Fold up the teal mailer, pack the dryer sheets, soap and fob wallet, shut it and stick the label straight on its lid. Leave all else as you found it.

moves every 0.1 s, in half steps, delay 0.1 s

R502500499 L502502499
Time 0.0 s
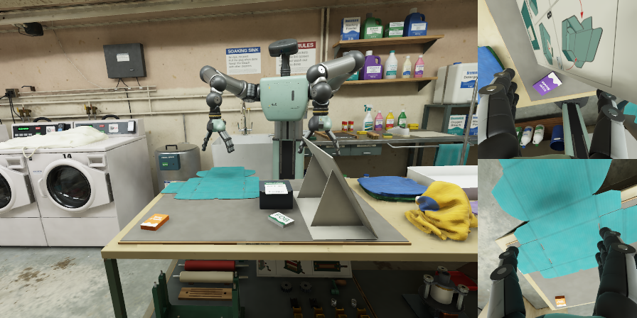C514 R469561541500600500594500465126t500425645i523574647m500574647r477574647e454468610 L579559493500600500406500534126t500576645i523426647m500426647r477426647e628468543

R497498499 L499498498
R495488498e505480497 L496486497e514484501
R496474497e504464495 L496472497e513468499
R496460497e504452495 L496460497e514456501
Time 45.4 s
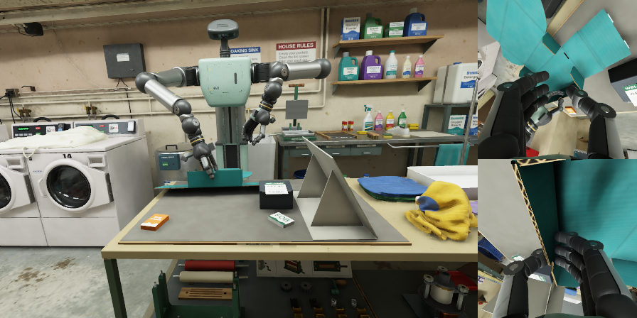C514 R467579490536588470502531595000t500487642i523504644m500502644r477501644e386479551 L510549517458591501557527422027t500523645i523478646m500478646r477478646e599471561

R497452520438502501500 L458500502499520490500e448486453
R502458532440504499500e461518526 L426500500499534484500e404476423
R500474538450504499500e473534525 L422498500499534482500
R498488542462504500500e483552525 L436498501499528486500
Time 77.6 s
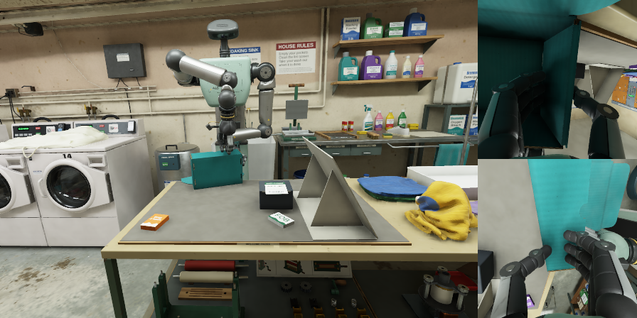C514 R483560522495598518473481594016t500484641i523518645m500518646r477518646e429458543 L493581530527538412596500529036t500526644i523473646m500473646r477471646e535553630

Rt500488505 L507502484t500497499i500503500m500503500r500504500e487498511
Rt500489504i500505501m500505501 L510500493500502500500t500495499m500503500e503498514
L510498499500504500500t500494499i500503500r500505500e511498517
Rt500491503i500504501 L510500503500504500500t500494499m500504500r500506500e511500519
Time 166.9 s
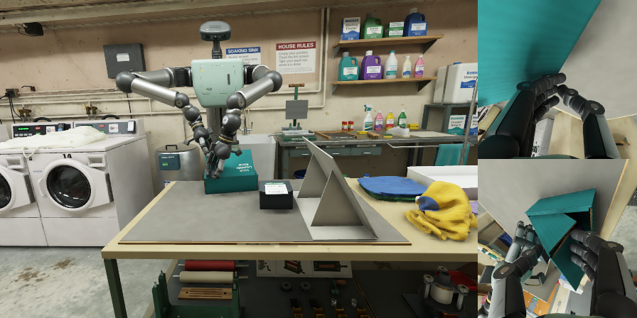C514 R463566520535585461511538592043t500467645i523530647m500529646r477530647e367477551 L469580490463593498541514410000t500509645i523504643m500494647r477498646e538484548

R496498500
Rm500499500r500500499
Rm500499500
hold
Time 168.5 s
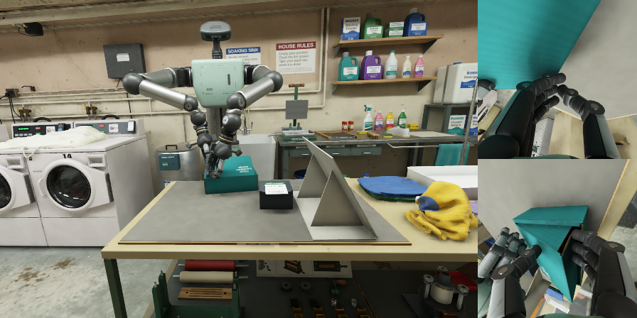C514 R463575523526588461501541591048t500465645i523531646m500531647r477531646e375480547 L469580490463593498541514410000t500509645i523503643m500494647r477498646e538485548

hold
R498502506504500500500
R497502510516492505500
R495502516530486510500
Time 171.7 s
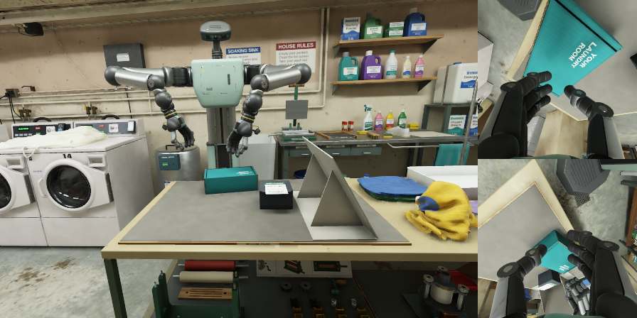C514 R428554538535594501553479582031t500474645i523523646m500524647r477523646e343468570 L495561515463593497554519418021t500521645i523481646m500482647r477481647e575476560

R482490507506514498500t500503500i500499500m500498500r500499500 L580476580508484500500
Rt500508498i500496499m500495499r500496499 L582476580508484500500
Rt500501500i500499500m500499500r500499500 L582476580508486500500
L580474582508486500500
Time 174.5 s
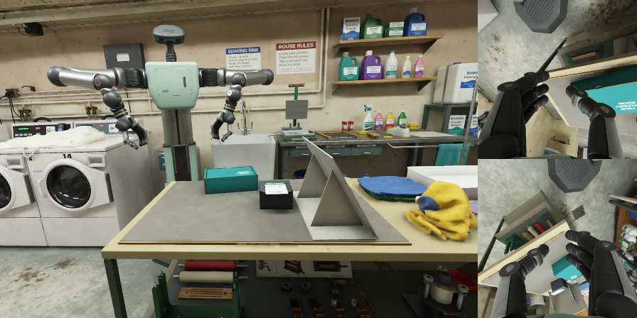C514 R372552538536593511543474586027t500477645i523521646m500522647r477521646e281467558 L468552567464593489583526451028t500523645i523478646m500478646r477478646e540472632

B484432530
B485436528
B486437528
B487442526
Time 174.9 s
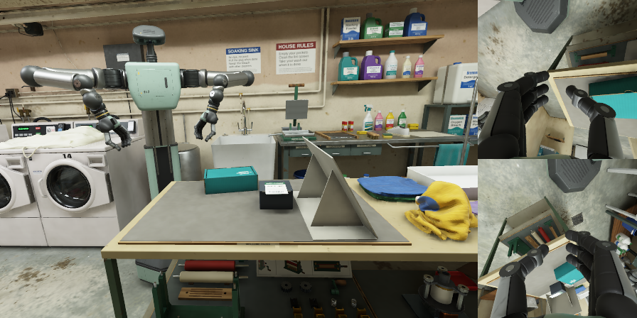C514 R352552535535593514535473590027t500477645i523521646m500522647r477521646e260467546 L446552572465593486587526458028t500523645i523478646m500478646r477478646e511472643

B488448523
B489453521
B490457519
B491463516
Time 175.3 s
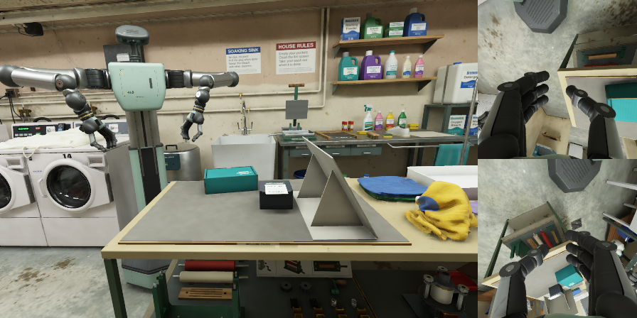C514 R337552530534593516529473592027t500477645i523521646m500522647r477521646e244467534 L428552574467593484590526465028t500523645i523478646m500478646r477478646e487472650

B493470513
B495478510
B496485507
B498493504
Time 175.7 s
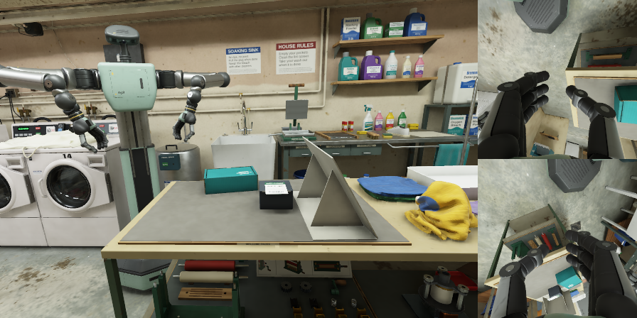C514 R329552528533593518525473593027t500477645i523521646m500522647r477521646e236467528 L418552574467593482591526468028t500523645i523478646m500478646r477478646e474472653

B501497502
B506496503
B512490506
B519484510
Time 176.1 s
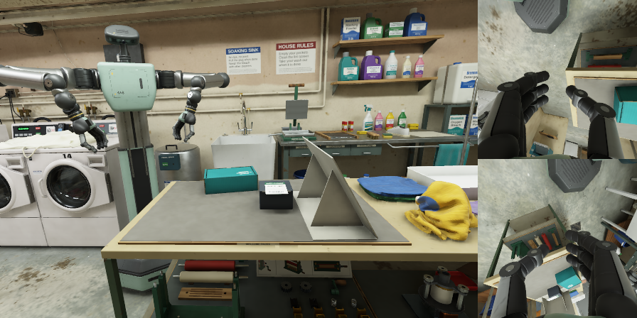C514 R330551526533593517524474593027t500477645i523521646m500522647r477521646e235467525 L419552574467593482591526469028t500523645i523478646m500478646r477478646e471472653

B525479514
B531475516
B536471519
B541467522
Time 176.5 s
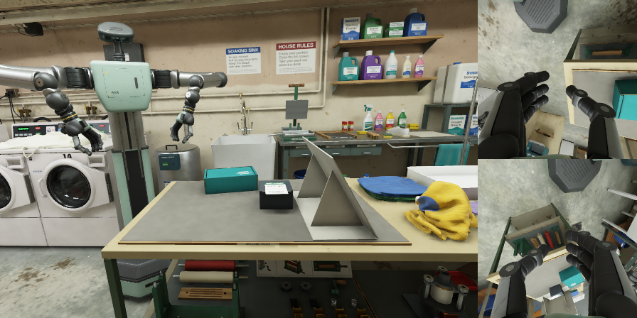C514 R332552511532593519520474594027t500477645i523521646m500522647r477521646e237467509 L418552562468593481593526473028t500523645i523478646m500478646r477478646e468472645

B545465524
B548462525
B550460527
B553458528
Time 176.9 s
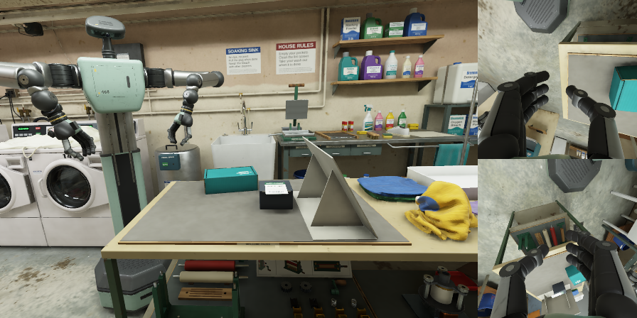C514 R338552487530593521513474596027t500477645i523521646m500522647r477521646e243467478 L420552545469593478594526480028t500523645i523478646m500478646r477478646e464472631

B555457529
B556456530
B556456530
B556456530
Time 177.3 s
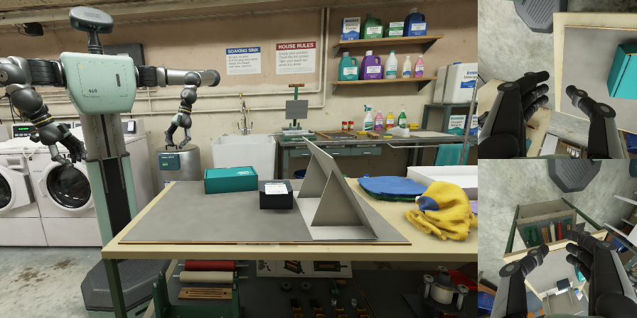C514 R346552459529593524505474596027t500477645i523521646m500522647r477521646e252467442 L424552523472593476596526488028t500523645i523478646m500478646r477478646e459472614

B554458529
B550460527
B548462525
B545465524
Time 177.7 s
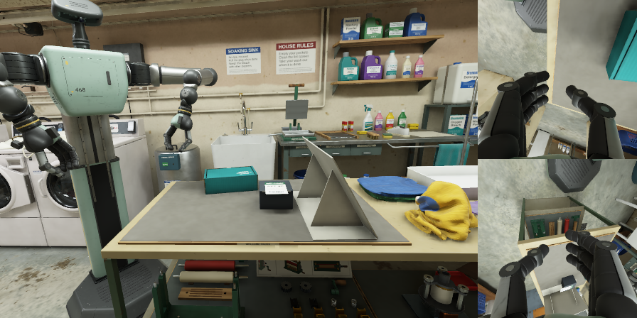C514 R358552432526593527496473596027t500477645i523521646m500522647r477521646e265467407 L429552503474593473596526497028t500523645i523478646m500478646r477478646e457472596

B540468522
B535471519
B529476515
B525481513
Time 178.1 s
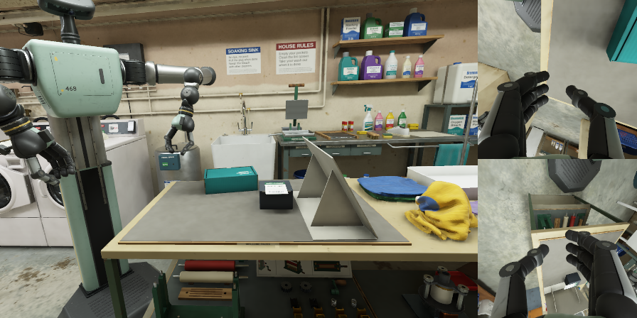C514 R367552413525593528490473596027t500477645i523521646m500522647r477521646e277467381 L434552488475593472596526503028t500523645i523478646m500478646r477478646e456472583

B519485510
B512490507
B506495503
hold
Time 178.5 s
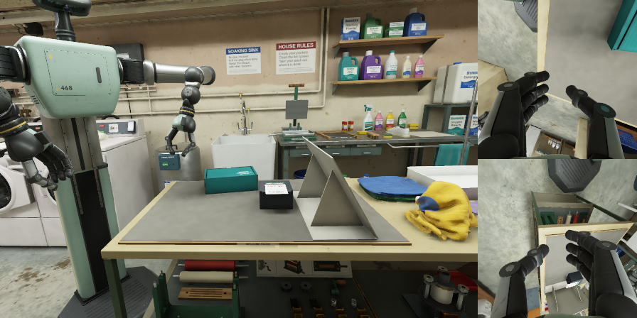C514 R372552405524593529488473596027t500477645i523521646m500522647r477521646e284467369 L436552483476593471596526505028t500523645i523478646m500478646r477478646e455472577

hold
hold
hold
hold
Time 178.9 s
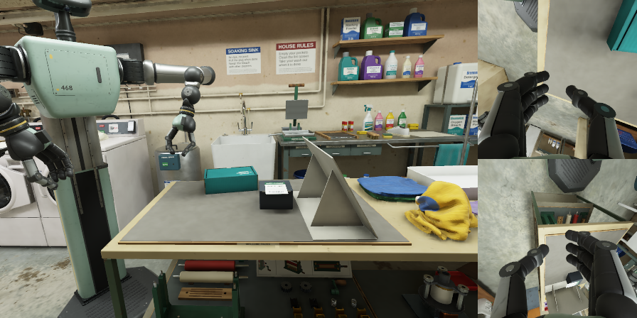C514 R371551406524593529488474596027t500477645i523521646m500522647r477521646e284467369 L436552483476593471596526505028t500523645i523478646m500478646r477478646e456472576

hold
hold
hold
hold
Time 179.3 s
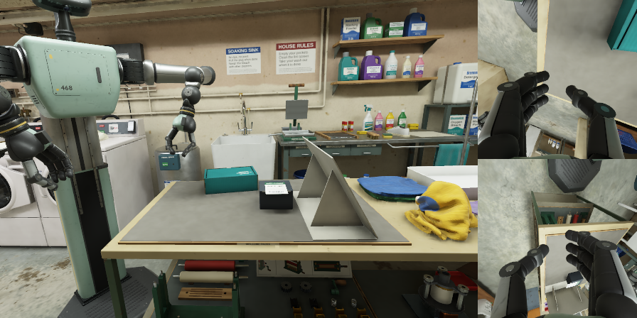C514 R372552405524593529488473596027t500477645i523521646m500522647r477521646e284467369 L436552483476593471596526505028t500523645i523478646m500478646r477478646e456472576

L527508488483470504500
L556518474462440508500
L569522471455430509500
L569520471455428509500
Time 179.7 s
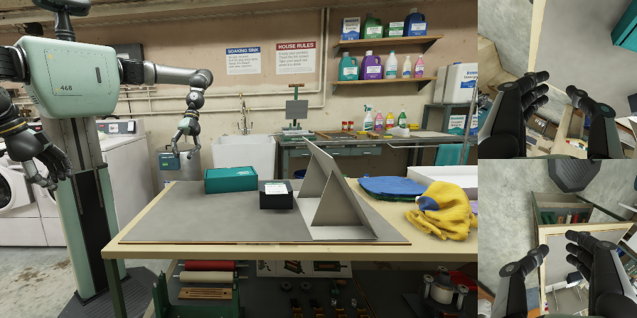C514 R372552405524593529488473596027t500477645i523521646m500522647r477521646e284467369 L444554478484585450591533527028t500523645i523478646m500478646r477478646e452474584

L568520469455428509500
L568522466455428509500
L570522465454426507500
L568522467454426507500e505550478
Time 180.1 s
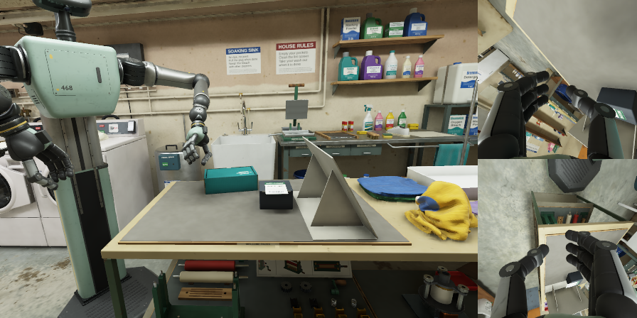C514 R372552406524593529488474596027t500477645i523521646m500522647r477521646e284467369 L460559471513564425566551555028t500523645i523478646m500478646r477478646e445479594

L567522468455426509500e513564456
L567522465455428509500
L564522465454428507500
L566522463454426507500
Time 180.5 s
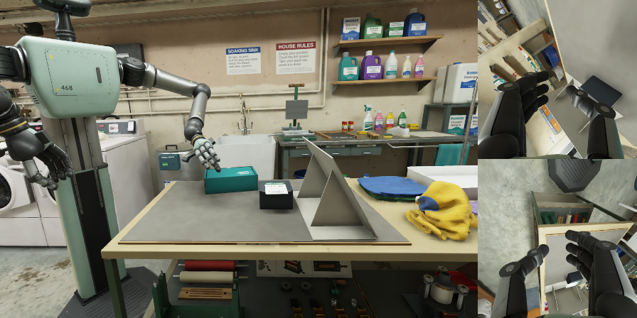C514 R372552406524593529488474596027t500477645i523521646m500522647r477521646e284467369 L476563463551541424530574560028t500523645i523478646m500478646r477478646e447492586

L566522463457426507500
L566522461455426509500e473614364
L565524459455424509500e459606347
L565520459457428507500e445588340
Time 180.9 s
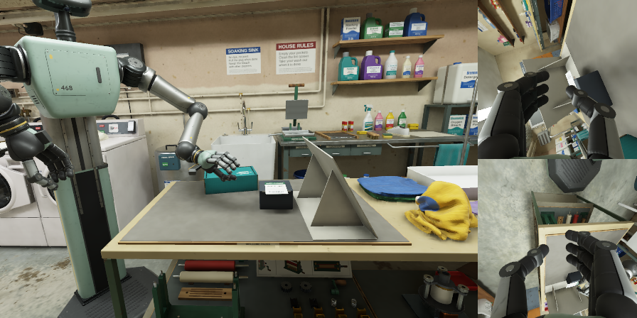C514 R372552405524593529488474596027t500477645i523521646m500522647r477521646e284467369 L491568455583524450497592539028t500523645i523478646m500478646r477478646e444517563

L560518460458432509500e437568339
L556516464461436509500e434544339
L539512475472452507500
L515504493487478503500
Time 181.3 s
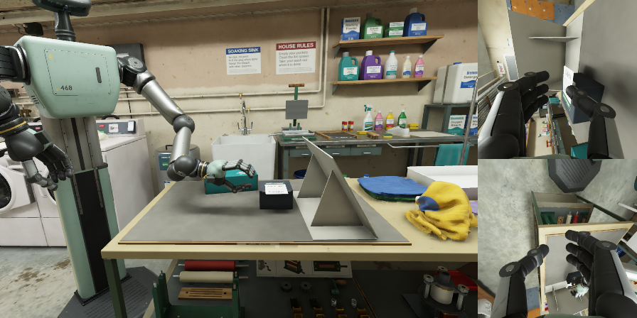C514 R372552405524593529488473596027t500477645i523521646m500522647r477521646e284467369 L505572447597520488480598505028t500523645i523478646m500478646r477478646e432531530

L503500503
L499498506
hold
L516514500
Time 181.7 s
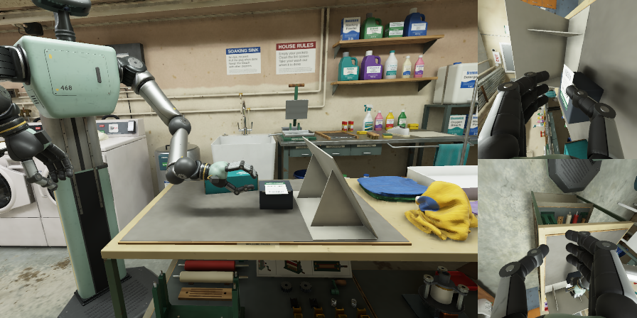C514 R371552406524593529488474596027t500477645i523521646m500522647r477521646e284467369 L506572447598521492479598501028t500523645i523478646m500478646r477478646e429532523

L540540498502500499500
L553548498
L550538497
L547522500
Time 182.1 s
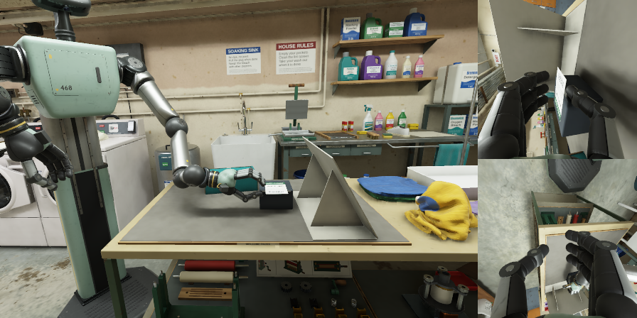C514 R372552405524593529488473596027t500477645i523521646m500522647r477521646e284467369 L514580446598520493480598502028t500523645i523478646m500478646r477478646e426533519

L543514501
L530506501t500497500i500504500m500503500r500504500
L511500501t500495500i500505500m500505500r500505500
hold
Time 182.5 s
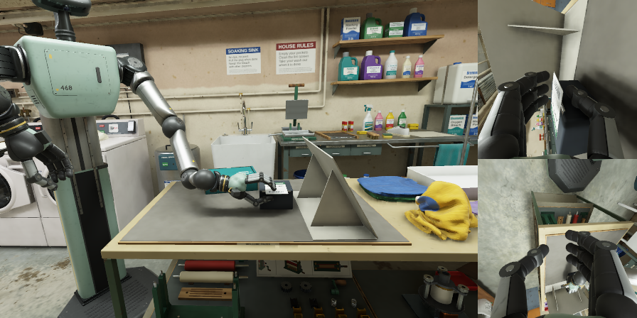C514 R372552405524593529488473596027t500477645i523521646m500522647r477521646e284467369 L522583446598520493480598502025t500522645i523480646m500479646r477480647e425531513

Lt500495500i500505500m500505500r500505500
Lt500495500i500505500m500505500r500505500
Li500505500m500505500r500505500
Lt500495500i500505500m500505500r500505500
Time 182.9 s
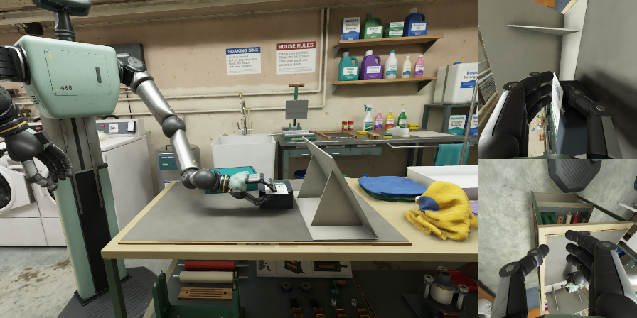C514 R372552405524593529488473596027t500477645i523521646m500522647r477521646e284467369 L522583446598520493480598502014t500517645i523486647m500485646r477486647e425531513

Lt500496500i500505500m500505500r500505500
Lt500496500i500505500m500505500r500505500
Lt500495500i500505500m500505500r500505500
Li500505500m500505500r500505500
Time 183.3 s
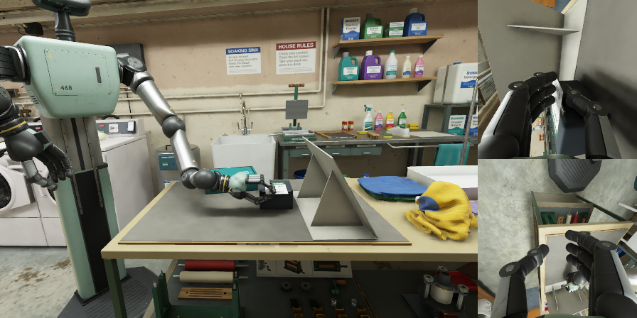C514 R372552405524593529488473596027t500477645i523521646m500522647r477521646e284467369 L522583446598520493480598502004t500512645i523491647m500491647r477491647e425531513

Lt500495500i500504500m500505500r500504500
L498496494t500497500i500501500m500501500r500501500
L498492478t500498499i500501499m500501499r500502499
L497480468t500495497i500502498m500503498r500503498
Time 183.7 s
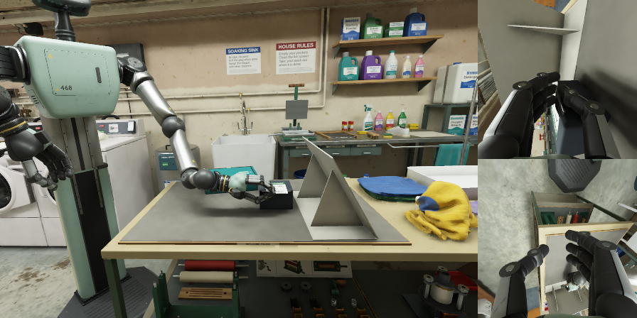C514 R371552405524593529488474596027t500477645i523521646m500522647r477521646e284467369 L522583446598520493480598502000t500509645i523495647m500493647r477494647e425531513

L495464463t500493496i500503498m500505497r500504497
L497450481t500494497r500503498
L498436491t500494497m500506497r500503499e533486524
L499428498t500496498i500501500m500506498r500501500
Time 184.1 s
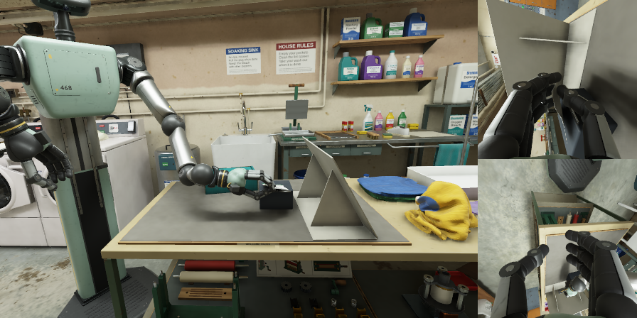C514 R372552405524593529488473596027t500477645i523521646m500522647r477521646e284467369 L521575439598521493480598502000t500507644i523497645m500492646r477496645e425529510

L496426498t500497499i500500501r500500501
L483436496500506500500
L467448498497514500500t500496499r500501500
L447464505496528498500r500502499
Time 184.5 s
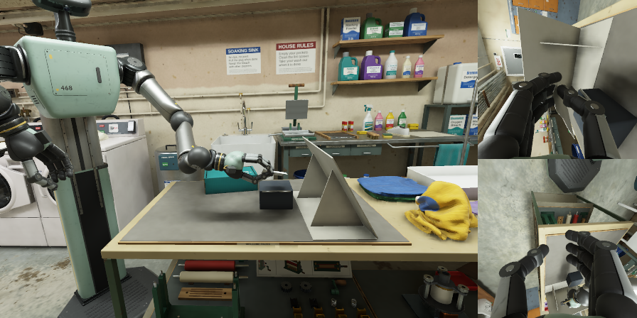C514 R372552405524593529488473596027t500477645i523521646m500522647r477521646e284467369 L519561438597521489479598502000t500508644i523497646m500493646r477496646e433526517

L425480513495540497500t500495498i500501499r500503499e531500609
L412486516495548497500t500494497m500506498e527492620
L408490517495550497500i500502499m500507498e519486614
L405490514495552497500e516478607
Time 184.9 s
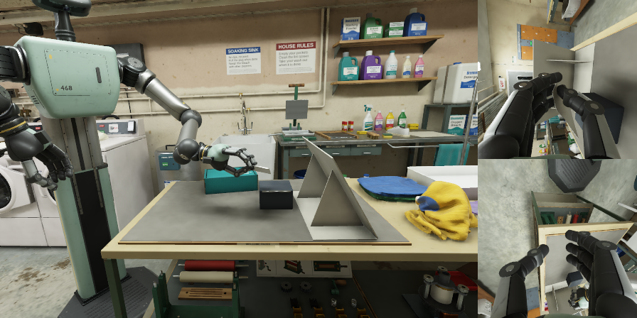C514 R372551405524593529488473596027t500477645i523521646m500522647r477521646e284467369 L503556439590519460482598505000t500507644i523498645m500493647r477497646e439525539

L404492512493552498500m500507497e514472598
L405492511493552498500e512466586
L405492511493552498500e511462576
L405492511493552498500
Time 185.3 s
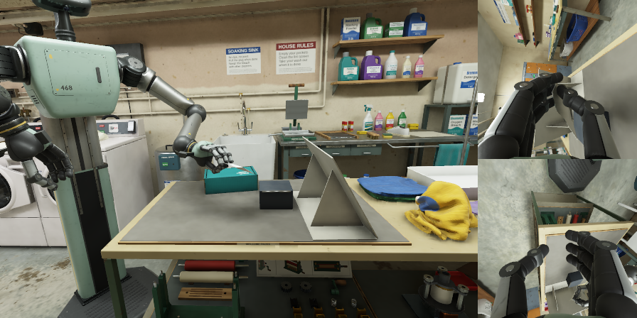C514 R372552405524593529488473596027t500477645i523521646m500522647r477521646e284467369 L481554441569515429486599507000t500507644i523499645m500493647r477497646e442519561

L407492513495552497500
L405494511495554497500
L405494511493554498500
L407492510493552498500
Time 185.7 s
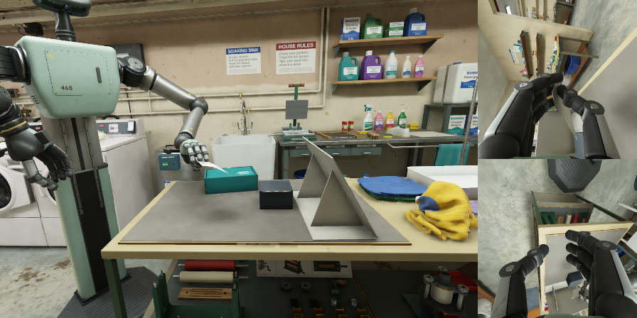C514 R372552405524593529488473596027t500477645i523521646m500522647r477521646e284467369 L461552442538511408490599507000t500507644i523499645m500493647r477497646e444511574

L406492508495552497500e510468518
L407492507495554497500
L408492509494554499500
L406494508494554499500
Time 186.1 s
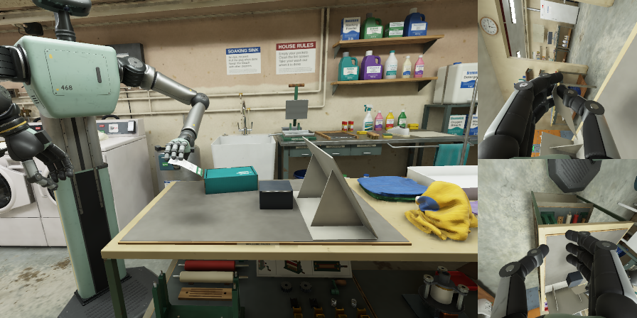C514 R372552405524593529488474596027t500477645i523521646m500522647r477521646e284467369 L440550444501506400495600506000t500507644i523499645m500493647r477497646e445505579

L406494508495552497500
L407492507495552497500
L406492506496554498500
L406492506496554498500e521494454
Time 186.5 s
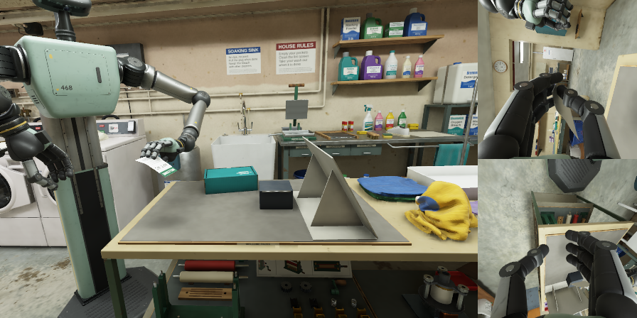C514 R372552405524593529488474596027t500477645i523521646m500522647r477521646e284467369 L419548446464502407498600503000t500507644i523499645m500493647r477497646e447502578

L406492506495554497500e524494444
L433494504496538498500
L470496502498518501500
L493498504500506500500
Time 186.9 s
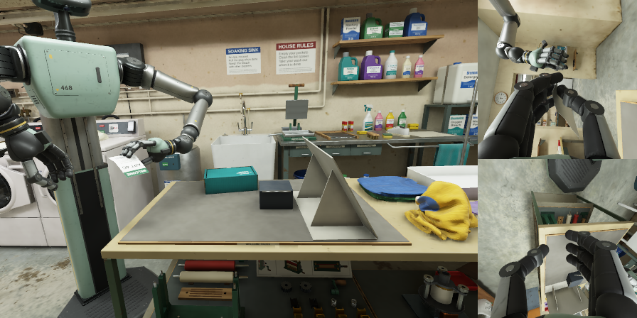C514 R372552405524593529488473596027t500477645i523521646m500522647r477521646e284467369 L402547446437500422500600500000t500507644i523499645m500493647r477497646e451501569

hold
hold
L500500500
hold
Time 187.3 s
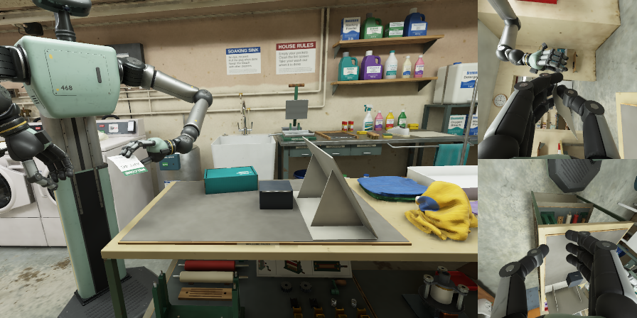C514 R372552405524593529488474596027t500477645i523521646m500522647r477521646e284467369 L402547447436500423500600500000t500507644i523499645m500493647r477497646e451501569

L500500497
L500500497
hold
hold
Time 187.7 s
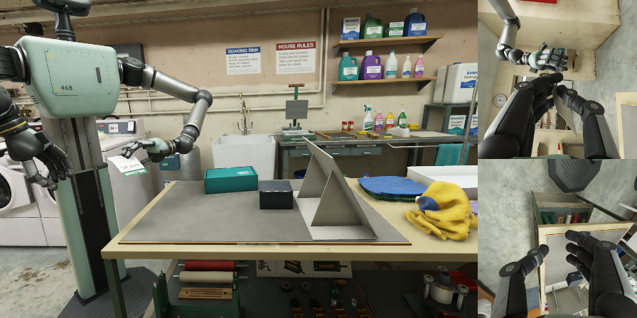C514 R372552405524593529488473596027t500477645i523521646m500522647r477521646e284467369 L402547446436500423500600500000t500507644i523499645m500493647r477497646e451502568

hold
B498502499
B493506496
B486512493
B480517490
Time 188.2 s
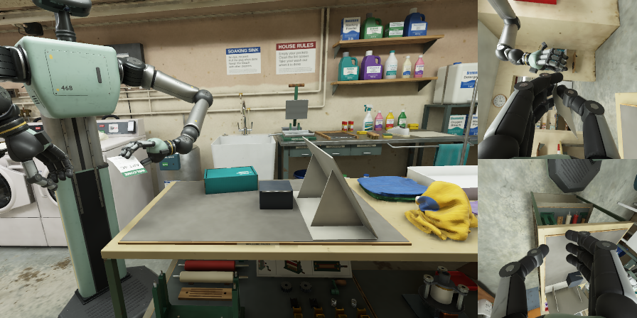C514 R371552407524593529489473596027t500477645i523521646m500522647r477521646e283467370 L402547447435500424500600501000t500507644i523499645m500493647r477497646e451502569

B475522487
B469527484
L500500503t500495498m500508497r500503499 B465532482
B460536480
